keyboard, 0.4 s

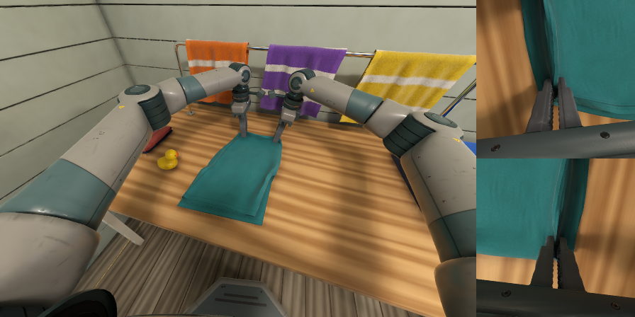R 171 451 572, -17 98 5, 28 0 96, 7. L 29 451 613, 10 99 -4, -27 -1 -96, 8. Base. Head 5 45. Camera 489, 0 71 70, 100 0 0

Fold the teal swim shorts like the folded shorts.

R> a7 r47 s24 i1 l1 x1 L> a7 r47 s24 i2 x4
